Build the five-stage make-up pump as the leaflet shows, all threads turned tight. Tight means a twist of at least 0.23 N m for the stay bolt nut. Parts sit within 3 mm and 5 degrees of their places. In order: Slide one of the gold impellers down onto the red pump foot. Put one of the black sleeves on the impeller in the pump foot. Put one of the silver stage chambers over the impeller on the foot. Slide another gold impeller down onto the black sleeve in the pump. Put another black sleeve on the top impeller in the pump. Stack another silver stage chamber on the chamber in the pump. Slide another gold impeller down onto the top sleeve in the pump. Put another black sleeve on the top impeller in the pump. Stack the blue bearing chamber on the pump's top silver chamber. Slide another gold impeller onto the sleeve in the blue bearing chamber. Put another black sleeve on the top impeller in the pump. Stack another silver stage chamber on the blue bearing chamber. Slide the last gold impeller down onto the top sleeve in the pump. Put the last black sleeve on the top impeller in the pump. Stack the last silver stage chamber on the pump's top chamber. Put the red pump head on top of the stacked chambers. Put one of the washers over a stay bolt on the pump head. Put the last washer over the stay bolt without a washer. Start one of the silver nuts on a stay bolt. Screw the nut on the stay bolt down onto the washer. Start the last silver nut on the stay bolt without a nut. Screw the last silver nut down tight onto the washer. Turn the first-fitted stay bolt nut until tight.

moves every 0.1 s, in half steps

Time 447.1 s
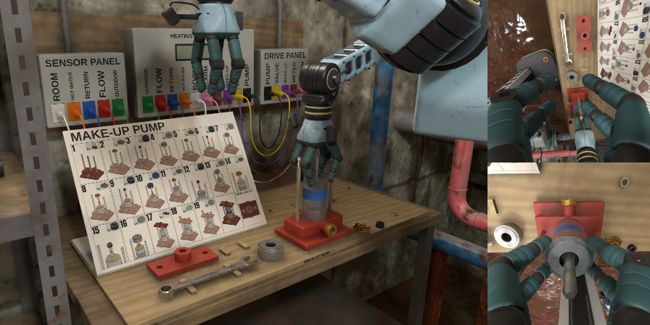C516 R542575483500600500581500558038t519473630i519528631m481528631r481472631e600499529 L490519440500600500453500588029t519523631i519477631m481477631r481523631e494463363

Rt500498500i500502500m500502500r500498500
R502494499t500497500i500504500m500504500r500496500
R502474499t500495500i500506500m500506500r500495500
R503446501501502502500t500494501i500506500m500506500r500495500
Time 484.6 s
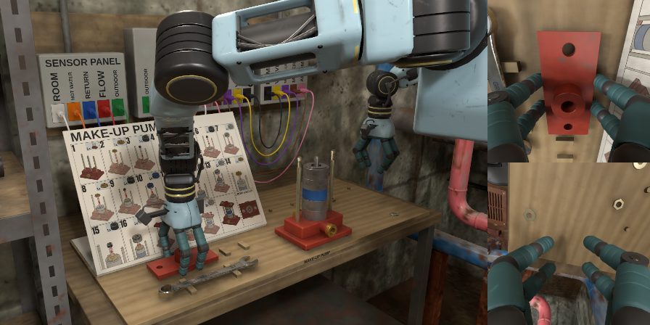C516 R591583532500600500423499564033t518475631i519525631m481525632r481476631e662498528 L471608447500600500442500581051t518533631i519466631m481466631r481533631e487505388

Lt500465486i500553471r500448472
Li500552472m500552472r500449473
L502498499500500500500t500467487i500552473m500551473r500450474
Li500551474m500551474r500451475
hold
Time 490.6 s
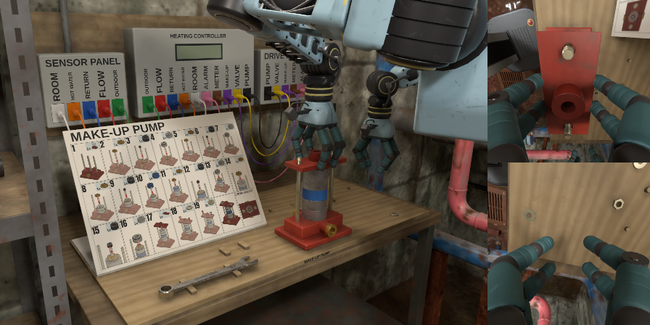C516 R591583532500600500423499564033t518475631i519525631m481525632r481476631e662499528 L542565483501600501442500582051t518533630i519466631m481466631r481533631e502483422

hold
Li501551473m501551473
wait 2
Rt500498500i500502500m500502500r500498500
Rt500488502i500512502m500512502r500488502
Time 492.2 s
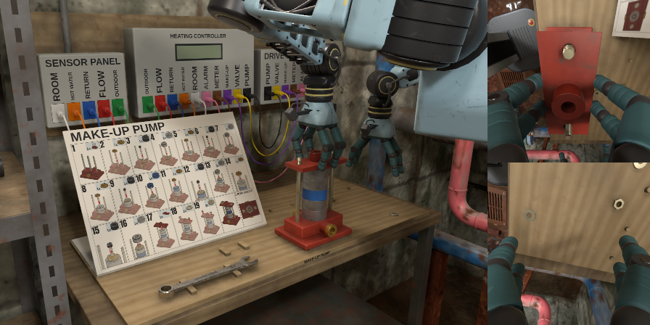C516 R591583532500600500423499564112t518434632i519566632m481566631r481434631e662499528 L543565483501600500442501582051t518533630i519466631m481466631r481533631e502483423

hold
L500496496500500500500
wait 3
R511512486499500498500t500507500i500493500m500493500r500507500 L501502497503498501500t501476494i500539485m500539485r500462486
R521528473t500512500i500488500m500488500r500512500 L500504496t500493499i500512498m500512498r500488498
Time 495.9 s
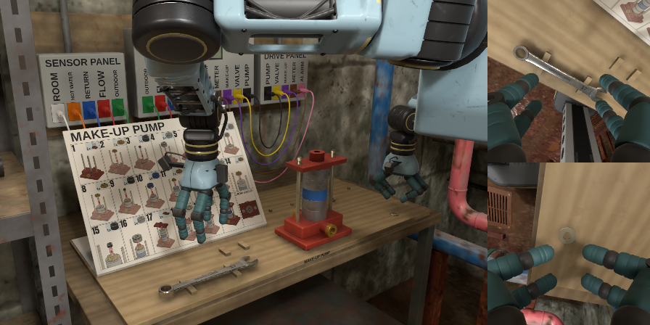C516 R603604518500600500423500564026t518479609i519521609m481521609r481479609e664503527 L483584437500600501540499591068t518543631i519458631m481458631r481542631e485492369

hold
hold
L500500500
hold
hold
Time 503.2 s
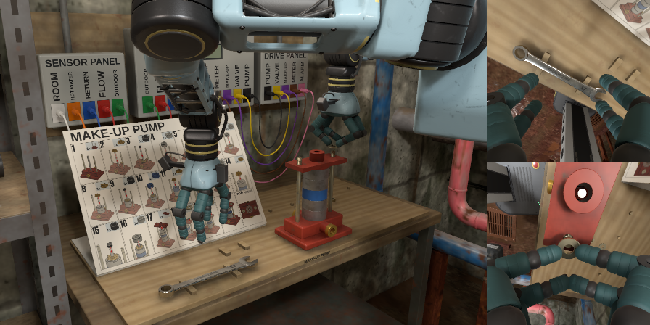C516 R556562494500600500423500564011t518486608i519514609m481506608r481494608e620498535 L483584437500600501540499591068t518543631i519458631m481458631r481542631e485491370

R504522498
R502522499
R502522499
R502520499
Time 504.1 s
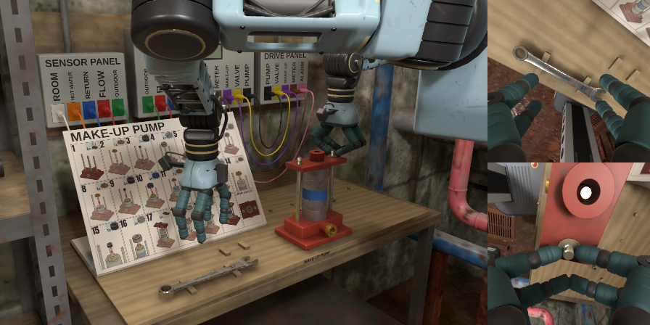C516 R556567494500600500423500564011t518486608i519514609m481506608r481494608e620500535 L483584437500600501540499591068t518543631i519458631m481458631r481542631e485491370

R502500499500498500500t500501499i500498498m500499499r500501499
Rt500499500i500501500m500501500r500499500
R502500499500496500500t500497500i500504500m500503500r500497500
Rt500494500i500506500m500505500r500495500
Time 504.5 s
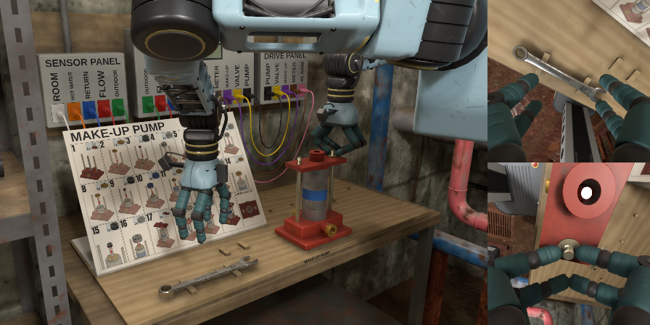C516 R556567494500600500422500563013t518485608i519515608m481507608r481493608e620500535 L483584437500600501540499591068t518543631i519458631m481458631r481542631e485491370

R502494499t500491500i500509500m500513500r500487500
R502474499t500495501i500505501m500512501r500488501
R502454499500506500500
R504450505500522500500
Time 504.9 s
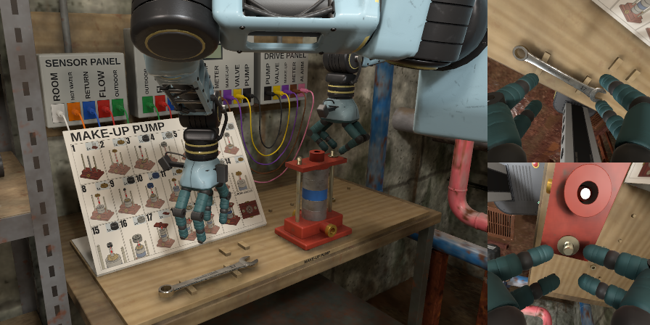C516 R556564494500600500422500563027t518478609i519522609m481519609r481481609e620499535 L483584437500600501540499591068t518543631i519458631m481458631r481542631e485491370

R505458515500542500500t500501500r500498500
R507476530500570500500i500499500m500501500e519484503
R507492541500594500500r500499500
R505504546500612500500
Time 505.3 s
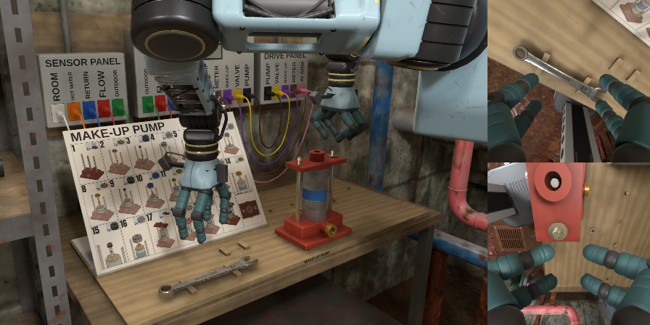C516 R557559498499600500447500585026t518479609i519521609m481521609r481479609e624496536 L483584437500600501540499591068t518543631i519458631m481458631r481542631e485491370

R502512549500622500500
R499516548500626500500
R494520546500628500500
R492524541500628500500
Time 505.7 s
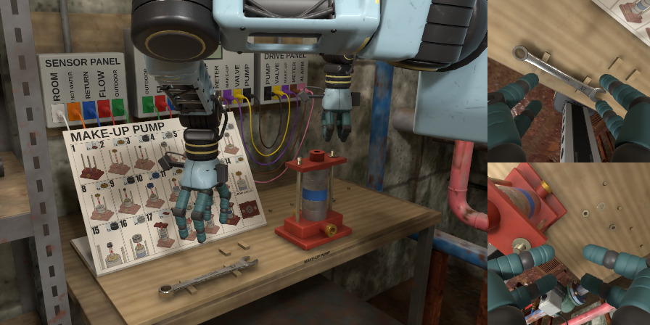C516 R557561506499600500516500599026t518479609i519521609m481521609r481479609e627498536 L483584437500600501540499591068t518543631i519458631m481458631r481542631e485491370

R488528538500628500500e495512498
R484534533502628499500e488512499
R482540528502626499500e481516497
R479546522500626500500e479522496
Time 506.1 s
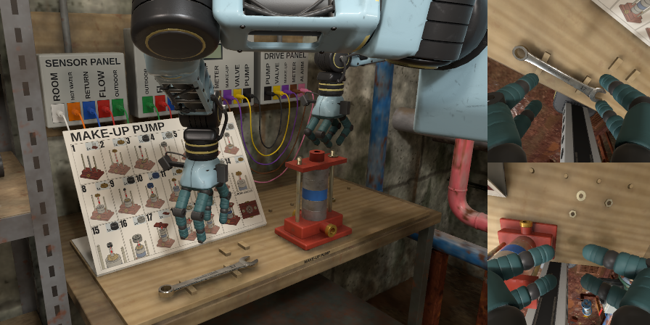C516 R554567513500600500578500562025t518479609i519521609m481521609r481479609e626500536 L483584437500600501540499591068t518543631i519458631m481458631r481542631e485491370

R478552520500628500500e476524495
R476556519501628502500
R477558521503628501500
R477560523501628502500
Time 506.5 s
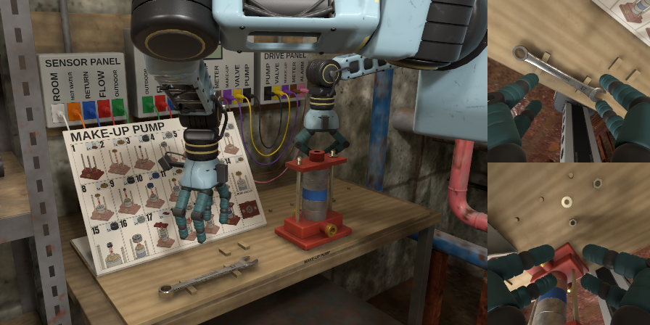C516 R550575516500600500600500503025t518479609i519521609m481521609r481479609e622504535 L483584437500600501540499591068t518543631i519458631m481458631r481542631e485491370

R478560525500628500500
R482562528500628500500
R483562531500628500500
R487562534503628501500
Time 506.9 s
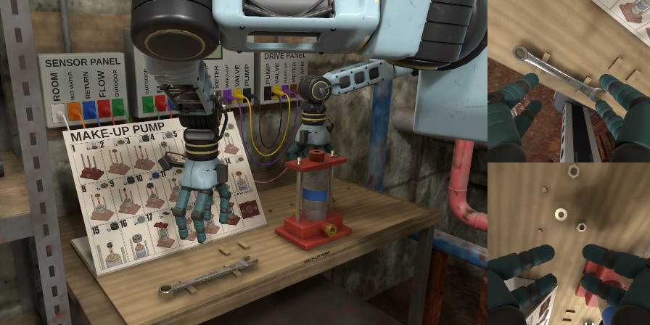C516 R546587521501600499569499428025t518479609i519521609m481521609r481479609e618511533 L483584437500600501540499591068t518543631i519458631m481458631r481542631e485491370

R489560535503626501500
R494560535503624501500e486528489
R496560535501618502500e486528489
R499558529501598502500e488526488
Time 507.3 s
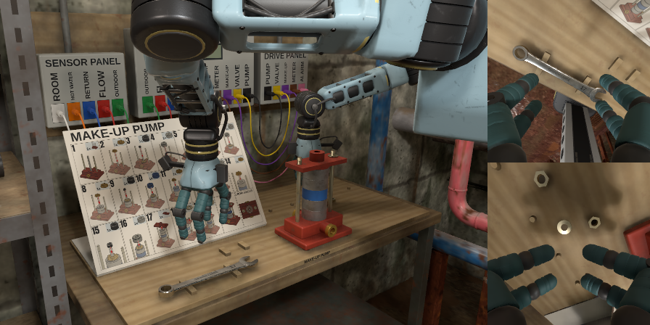C516 R544597527501600500504500400025t518479609i519521609m481521609r481479609e616516531 L483584437500600501540499591068t518543631i519458631m481458631r481542631e485491370

R501552522501574502500
R503534512501544502500
hold
R503504501
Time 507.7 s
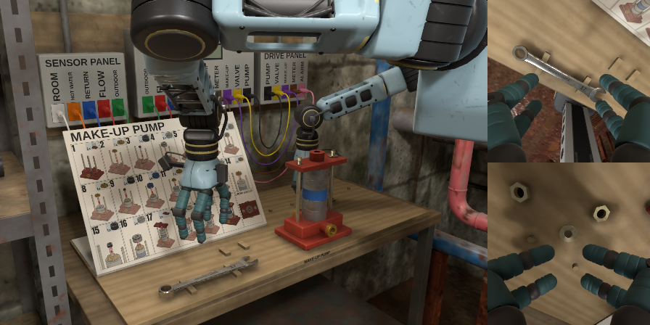C516 R544604530500600500471500404025t518479609i519521609m481521609r481479609e615519530 L483584437500600501540499591068t518543631i519458631m481458631r481542631e485491370

hold
hold
R504510498
R505522498
R505534498
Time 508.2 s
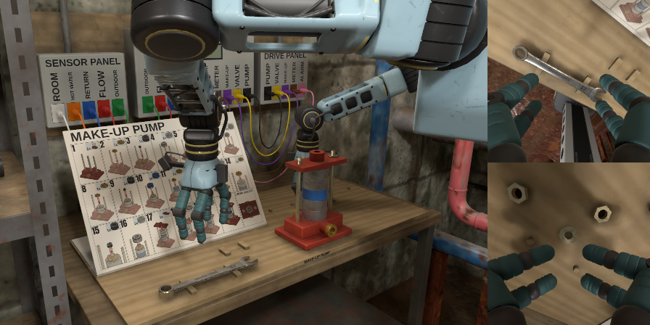C516 R544606530500600500471500404025t518479609i519521609m481521609r481479609e615520529 L483584437500600501540499591068t518543631i519458631m481458631r481542631e485491370

R504538498
R502538499
R502532499
R502522499
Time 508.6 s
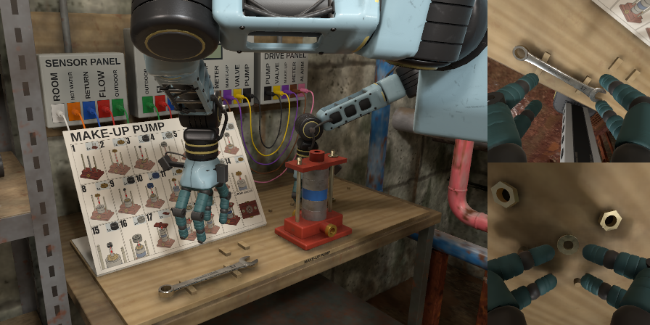C516 R545611530500600500471500404025t518479609i519521609m481521609r481479609e613523528 L483584437500600501540499591068t518543631i519458631m481458631r481542631e485491370

hold
R502502499
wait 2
Rt500505500i500495500m500495500r500505500
hold
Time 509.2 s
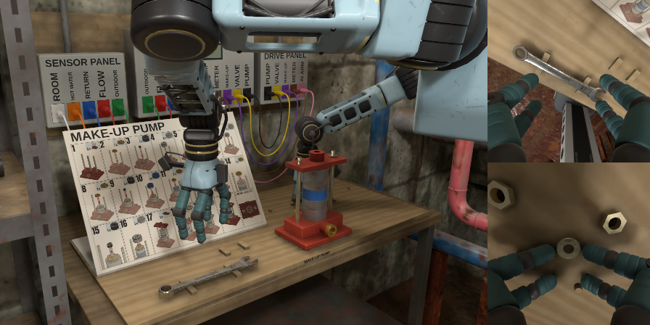C516 R545613530500600500471500404024t518480609i519520609m481520609r481480609e613523527 L483584437500600501540499591068t518543631i519458631m481458631r481542631e485491370

Rt500505500i500495500r500505500
Rt500505500i500495500m500495500r500505500
Rt500505500i500495500m500495500r500505500
Rt501500500i500499500m500495500r500505500
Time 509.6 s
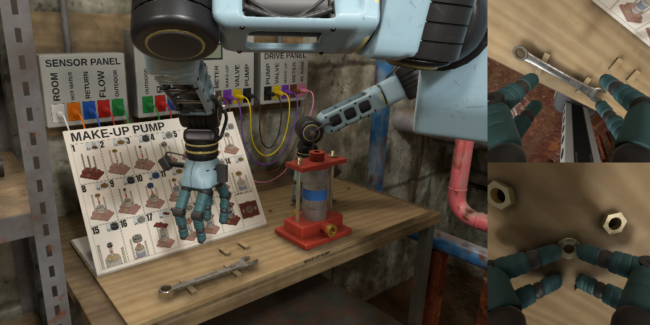C516 R545613530500600500471500404013t518485609i519515609m481515609r481485609e613523527 L483584437500600501540499591068t518543631i519458631m481458631r481542631e485491370

Rt500498500i500501500m500495500r500505500
Rm500495500r500505500
Rm500495500r500505500
Rm500495500r500505500
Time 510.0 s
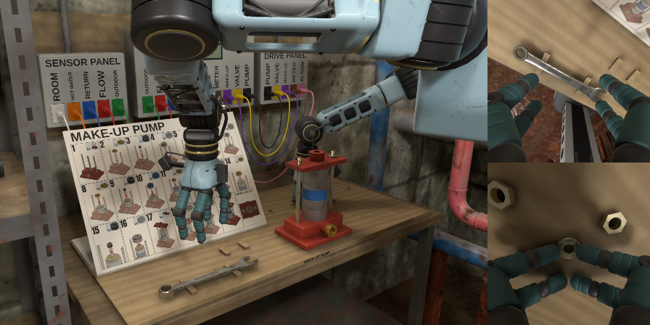C516 R545613530500600500471500404014t518484609i519515609m481509609r481491609e613523527 L483584437500600501540499591068t518543631i519458631m481458631r481542631e485491370

Rm500499500r500501500
Rt500503499i500497499m500498498r500502498
Rt500505498i500493497m500496496r500504496
Rt500505497i500493496m500495495r500505495
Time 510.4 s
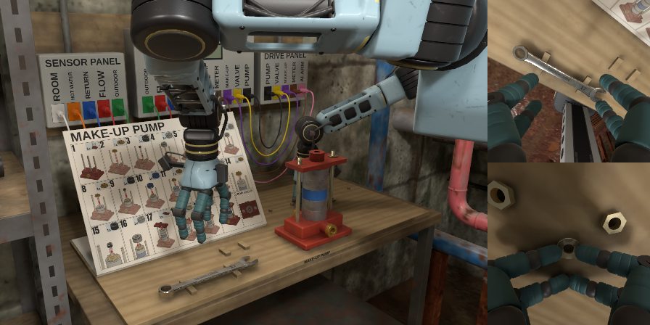C516 R545613530500600500471500404011t518486608i519514608m481506608r481494608e613523527 L483584437500600501540499591068t518543631i519458631m481458631r481542631e485491370

Rt500503498i500494497m500496497r500504497
Rt500504498i500493496m500495497r500505497
hold
Rt500505497r500505497
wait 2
R500476496
R495448489502502499500
R483414470502508499500
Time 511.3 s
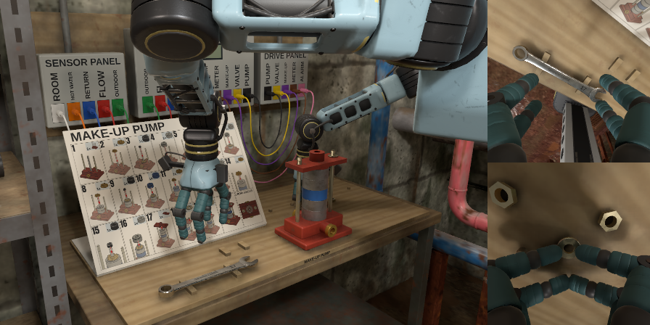C516 R545612530500600500471500404011t518486608i519514609m481506607r481494608e614522528 L483584437500600501540499591068t518543631i519458631m481458631r481542631e485491370

R471392449500512500500
R461380432500516500500
R457376423500518500500i500492495m500495497
R456376419499516498500
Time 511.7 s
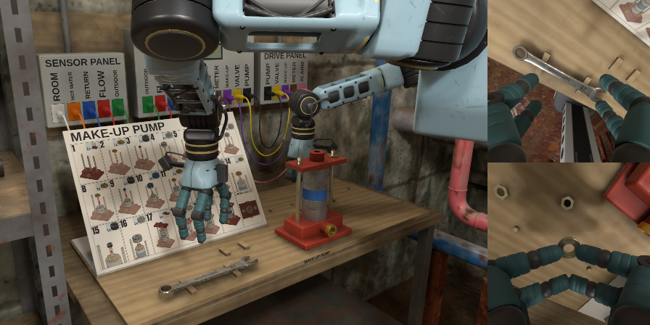C516 R540594522500600501464501407011t518486608i519514609m481506607r481494608e612516530 L483584437500600501540499591068t518543631i519458631m481458631r481542631e485491370

R456378414497514499500e450462496
R460380408497506499500e444458492
R463386400500498500500
R469396389500484500500
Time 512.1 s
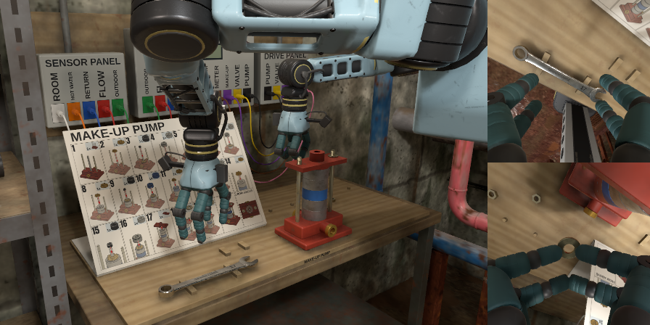C516 R531572506500600501458501409011t518486608i519514609m481506608r481494608e604510529 L483584437500600501540499591068t518543631i519458631m481458631r481542631e485491370

R476406380499472498500
R485416376499464498500
R491426380499464498500
R498448400498470501500
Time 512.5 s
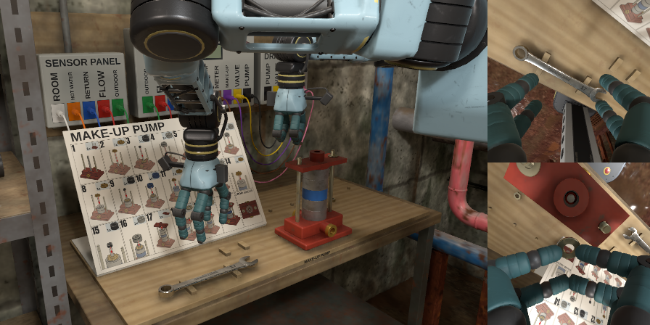C516 R528559488500600501472501404011t518486608i519514609m481506608r481494608e593505524 L483584437500600501540499591068t518543631i519458631m481458631r481542631e485491370

R502470425498480501500
R503488457498488501500
hold
hold
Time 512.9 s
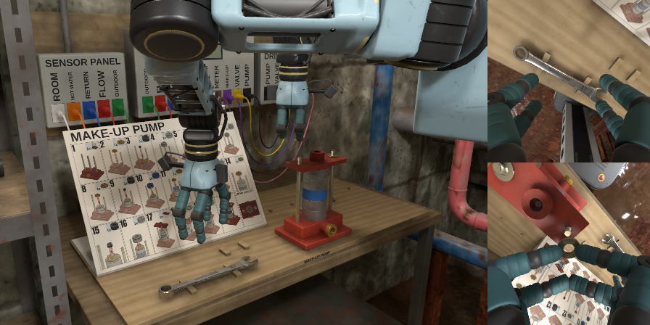C516 R527553476500600501484501401011t518486608i519514609m481506608r481494608e589503521 L483584437500600501540499591068t518543631i519458631m481458631r481542631e485491370

hold
R505512502
R506526504
R506534504
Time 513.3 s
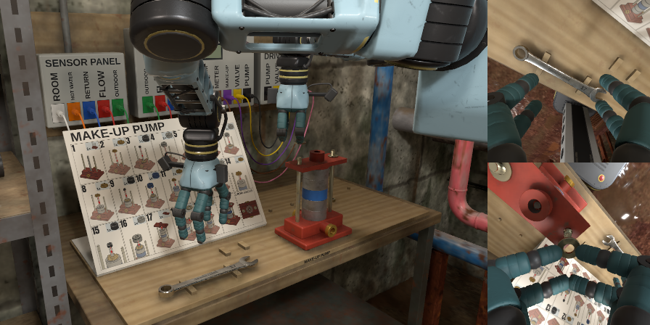C516 R528556476500600500484500401011t518486608i519514609m481506608r481494608e589504521 L483584437500600501540499591068t518543631i519458631m481458631r481542631e485491370

R503532503
R503528503
R503524501
R504522500
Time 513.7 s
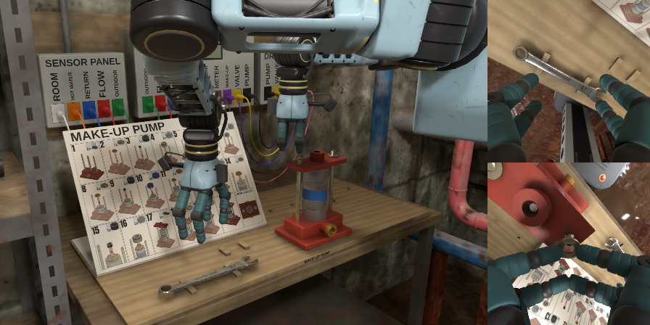C516 R528561477500600500484500401011t518486608i519514609m481506608r481494608e590507521 L483584437500600501540499591068t518543631i519458631m481458631r481542631e485491370

R504520498
R504520500
R503520501t500504498i500491494
R503522501
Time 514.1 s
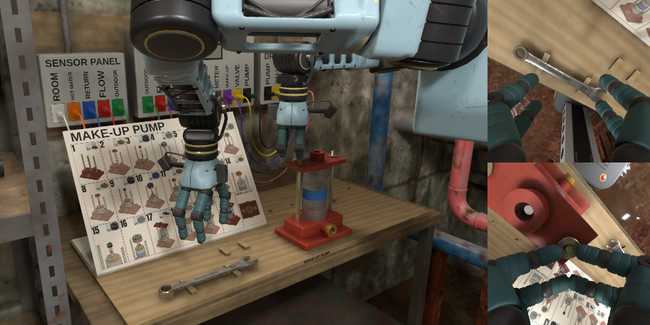C516 R528564477500600500484500401011t518486609i519514609m481506608r481494608e590508521 L483584437500600501540499591068t518543631i519458631m481458631r481542631e485491370

R502520499
R504514498
hold
R504502500
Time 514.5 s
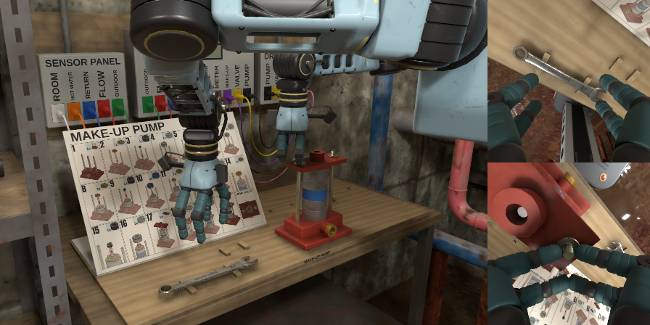C516 R528567476500600500484500401011t519486609i519514609m481506608r481494608e590509521 L483584437500600501540499591068t518543631i519458631m481458631r481542631e485491370

hold
R503500501
hold
Rt500502498i500496497m500497498r500503498
R503498501498498501500t500500501i500499500m500499500r500499500
Rt500498500i500502500m500502500r500498500
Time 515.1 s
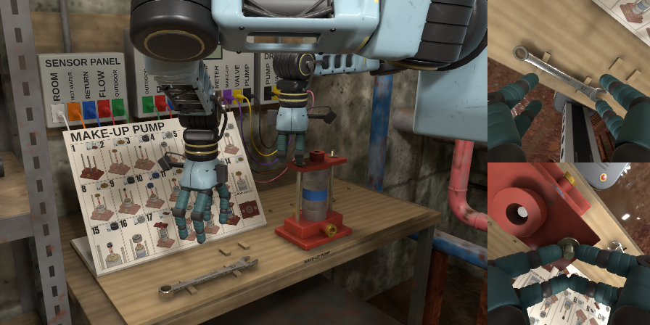C516 R528567476500600500485500401011t519486609i519514609m481506608r481493608e590509521 L483584437500600501540499591068t518543631i519458631m481458631r481542631e485491370

Rt500495500i500505500m500504500r500496500
R504500498500498500500t500491500i500510500m500514500r500488500
R504498498500496500500t500494500i500506500r500488501
R504488498500498500500t500498500m500511501r500490501
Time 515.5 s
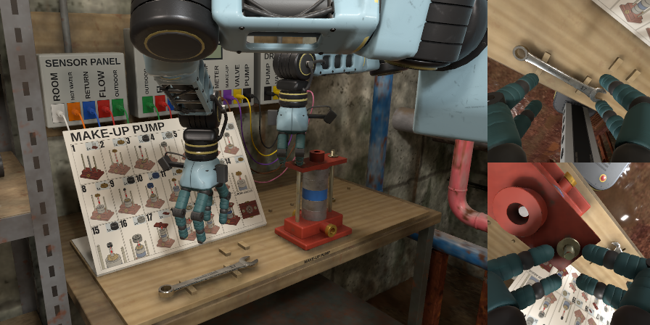C516 R528567476500600500486500401026t518478609i519521609m481517608r481483609e590509521 L483584437500600501540499591068t518543631i519458631m481458631r481542631e485491370

R503466501500502500500
R505450507500500500500
R508446518500490500500
R518456542500468500500r500499500
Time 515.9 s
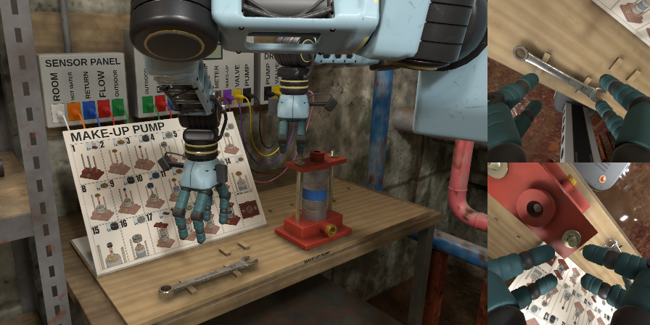C516 R528560478500600500489500401025t518479609i519521609m481521609r481480609e590507522 L483584437500600501540499591068t518543631i519458631m481458631r481542631e485491370

R529472572500442500500
R542490597500422500500
R551508611500408500500
R558522617500402500500
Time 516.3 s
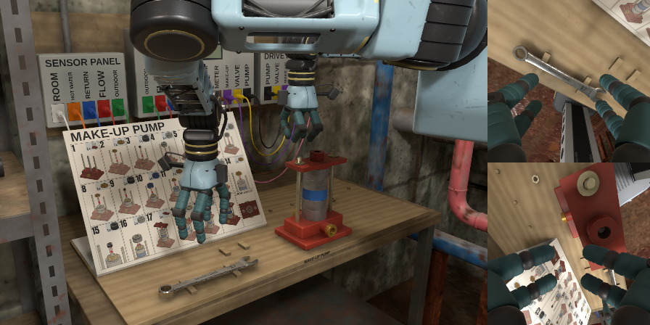C516 R535558494500600499532499405025t518479609i519521609m481521609r481479609e601504529 L483584437500600501540499591068t518543631i519458631m481458631r481542631e485491370

R561536615502398499500
R566550611502400499500
R569564603503400501500
R571580593501404502500
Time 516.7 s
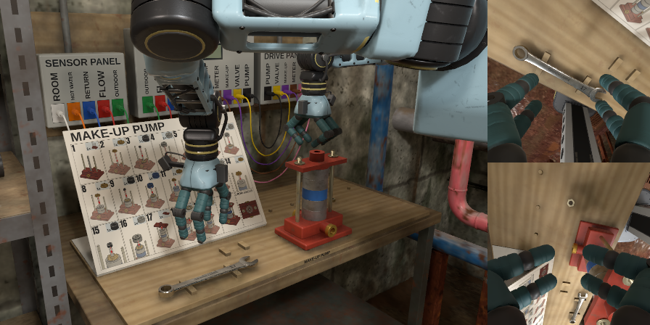C516 R545567512500600499579500438025t518479609i519521609m481521609r481479609e616505534 L483584437500600501540499591068t518543631i519458631m481458631r481542631e485491370

R571592582501408502500
R569604573502414499500
R567612564502418499500
R565614559502424499500
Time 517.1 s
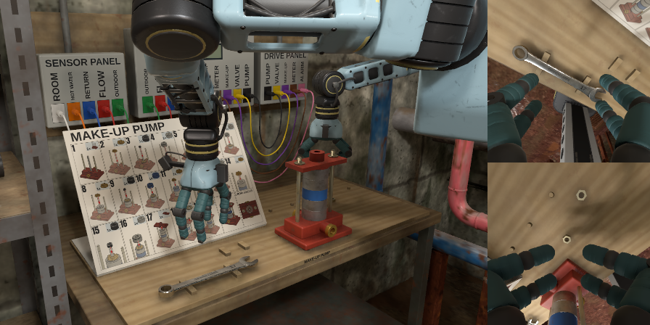C516 R555582523500600499597499478025t518479609i519521609m481521609r481479609e628508535 L483584437500600501540499591068t518543631i519458631m481458631r481542631e485491370

R562610556501428502500e533516496
R552598549501440502500e520516496
R540580537501454502500
R525556522503472501500
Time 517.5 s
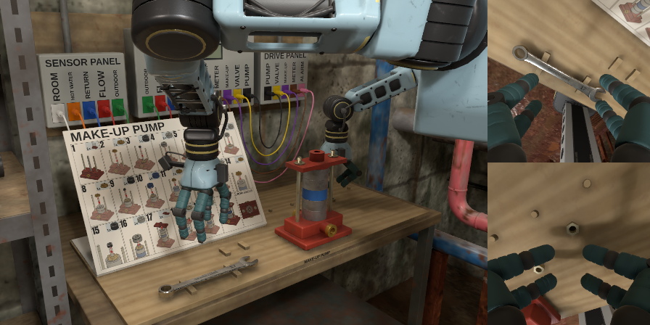C516 R564599532500600499599500514025t518479609i519521609m481521609r481479609e633511534 L483584437500600501540499591068t518543631i519458631m481458631r481542631e485491370

hold
hold
R502502499
R501500497500500500500
hold
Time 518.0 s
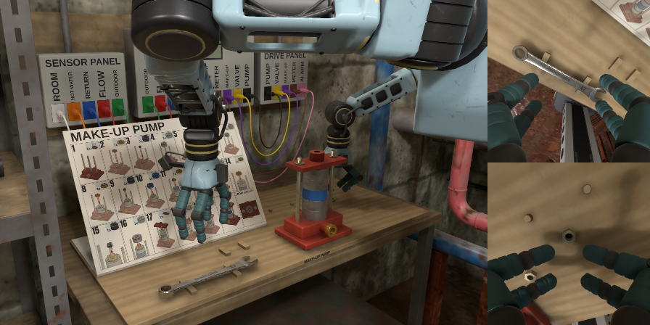C516 R565603533500600500598500520025t518479609i519521609m481521609r481479609e633513534 L483584437500600501540499591068t518543631i519458631m481458631r481542631e485491370

R501500497
R502510499
R501522497
R501534497
R501538497
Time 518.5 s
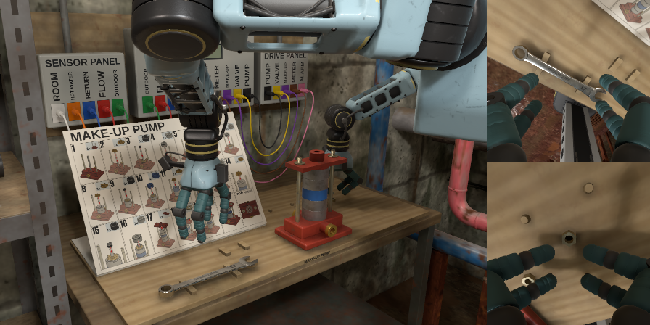C516 R565606533500600500598500520025t518479609i519521609m481521609r481479609e632514533 L483584437500600501540499591068t518543631i519458631m481458631r481542631e485491370

R502536499
R502532499
R502520499
hold
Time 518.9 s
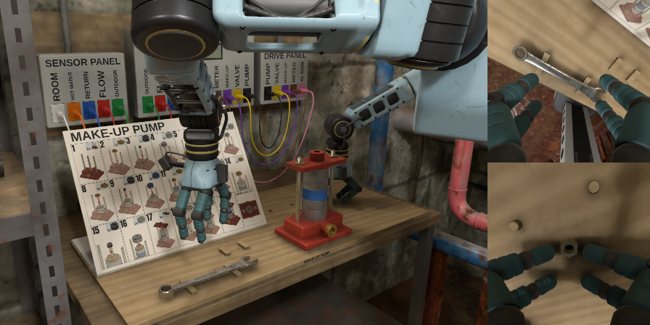C516 R565612533501600500598500520025t518479609i519521609m481521609r481479609e630517532 L483584437500600501540499591068t518543631i519458631m481458631r481542631e485491370

hold
hold
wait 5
Rt500505500i500495500m500495500r500505500
hold
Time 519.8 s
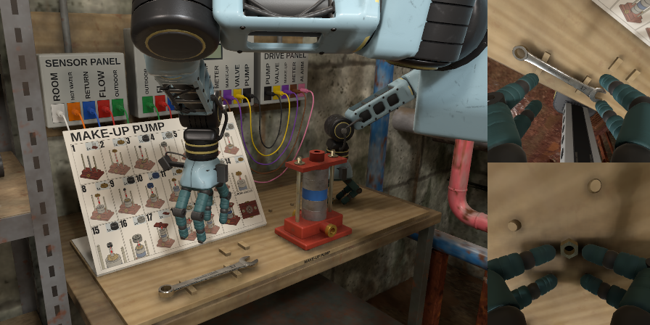C516 R565612533500600500598500520021t518481609i519519609m481519609r481481609e630517532 L483584437500600501540499591068t518543631i519458631m481458631r481542631e485491370

Rt500505500i500495500m500495500r500505500
Rt500505500i500495500m500495500r500505500
Rt500505500i500495500m500495500r500505500
Rt500505500i500495500m500495500r500505500
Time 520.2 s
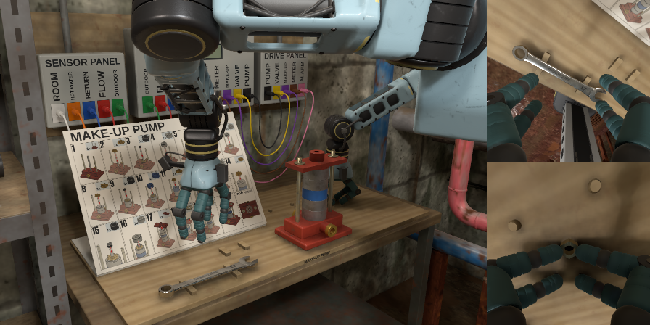C516 R565612533500600500598500520011t519487609i519514609m481514609r481486609e630517532 L483584437500600501540499591068t518543631i519458631m481458631r481542631e485491370

Rt500500499i500501500m500495500r500505500
Rt500499500i500501500m500495500r500505500
Rm500495500r500505500
Rm500495500r500505500
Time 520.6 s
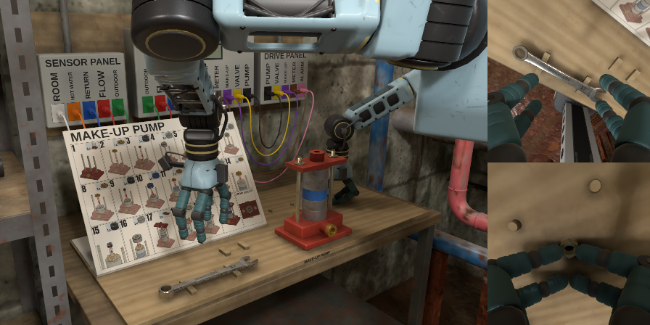C516 R565612533500600500598500520011t518487609i519514609m481508609r481492609e630517532 L483584437500600501540499591068t518543631i519458631m481458631r481542631e485491370

Rt500501500i500499500m500500499r500500499
Rt500502499i500496498m500498498r500502498
Rt500503498i500495497m500498497r500502497
Rt500503498m500497498r500503498
Ri500497499
Ri500497498r500503498
Rt500503499i500496498m500497498r500504498
Ri500495498m500496498
Rt500503498i500495497m500495497r500505497
Rt500504498i500494497
R499496498
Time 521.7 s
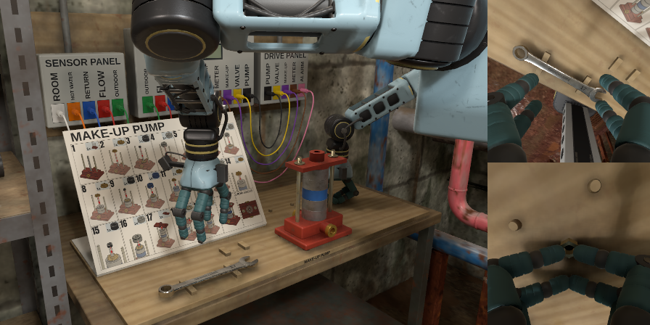C516 R565612533500600500598500520007t519489608i519512608m481506608r481494608e630517532 L483584437500600501540499591068t518543631i519458631m481458631r481542631e485491370

R498476495
R493450490498496501500
R479420472499486503500i500493495m500494496r500506496
R463400455500478500500
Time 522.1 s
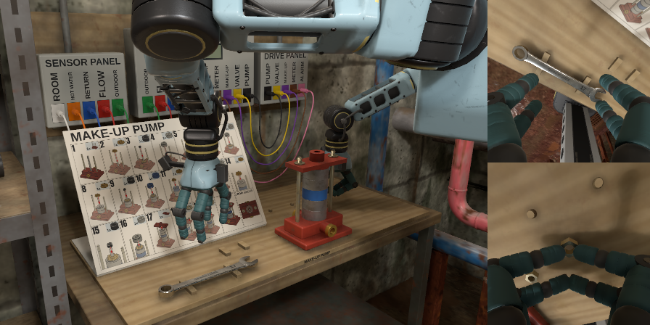C516 R563604531499600499597501524007t519489608i519512609m481506607r481494608e632514533 L483584437500600501540499591068t518543631i519458631m481458631r481542631e485491370

R449390439500470500500
R439384431500466500500
R438384429500464500500
R437382427500464500500e438464503
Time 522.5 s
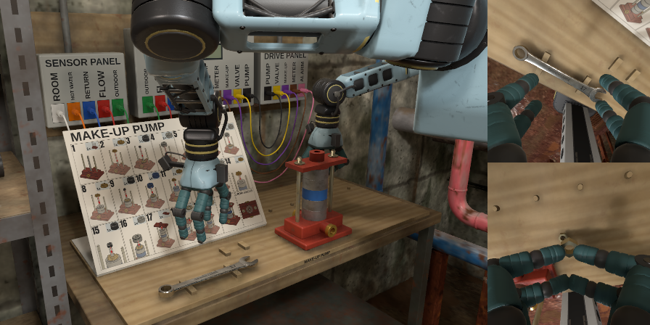C516 R553585520499600500591501542007t519489608i519512609m481506607r481494608e627509534 L483584437500600501540499591068t518543631i519458631m481458631r481542631e485491370

R443384425499464498500
R445388419499464498500
R449394409500466500500
R455404397500466500500
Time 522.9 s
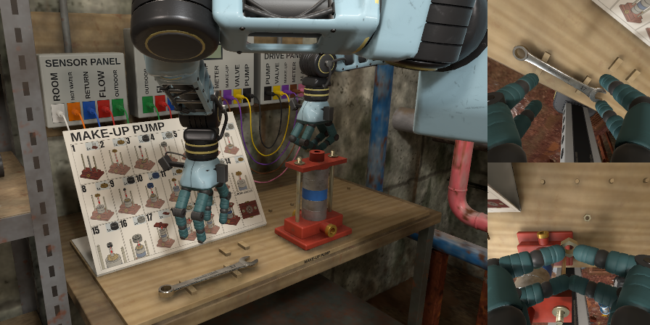C516 R544566506500600500580500559007t519489608i519512608m481506607r481494608e616503534 L483584437500600501540499591068t518543631i519458631m481458631r481542631e485491370

R462418383500466500500
R469432374500468500500
R475448369498472501500
R478462374498476501500
